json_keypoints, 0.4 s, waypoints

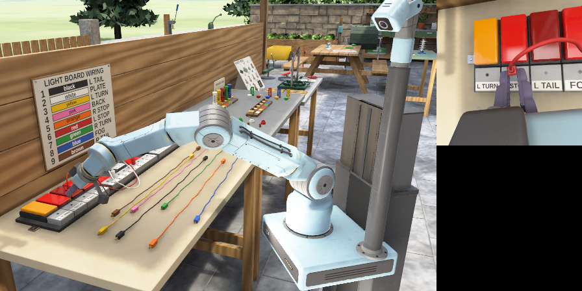R 812 -121 923, 62 -33 -71, -46 -89 1, 12. Base. Camera 631 1047 1460, -23 -91 -33, -97 24 0
{"arm": {"points": [737.8, -81.1, 1008.6, 819.4, -107.1, 923.1, 804.8, -135.2, 923.6]}, "base": [0.0, 0.0, 0.000]}

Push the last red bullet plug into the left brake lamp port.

{"arm": {"points": [737.9, -82.0, 1007.5, 816.8, -113.2, 922.1, 807.6, -131.0, 922.4]}, "base": [0.0, -0.1, 0.000]}
